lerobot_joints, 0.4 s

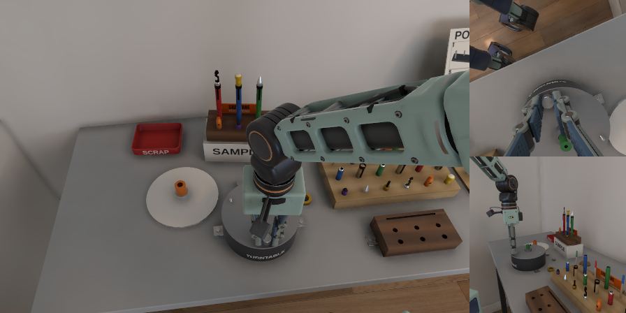R joints -2 2 -10 129 1 49 -139, 361 -43 92, 0 0 -100, 76 66 0, 19. Torso joints 243. Base. Camera 183 225 695, 45 -47 -76, -73 -68 -2
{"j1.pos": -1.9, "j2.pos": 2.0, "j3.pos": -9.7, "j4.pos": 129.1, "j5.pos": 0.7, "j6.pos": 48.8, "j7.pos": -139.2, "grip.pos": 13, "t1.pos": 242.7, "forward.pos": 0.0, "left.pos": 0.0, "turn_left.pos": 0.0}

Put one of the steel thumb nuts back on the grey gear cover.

{"j1.pos": -2.9, "j2.pos": 1.9, "j3.pos": -10.6, "j4.pos": 129.5, "j5.pos": 0.5, "j6.pos": 48.4, "j7.pos": -88.9, "grip.pos": 8, "t1.pos": 242.6, "forward.pos": 0.0, "left.pos": 0.0, "turn_left.pos": 0.0}
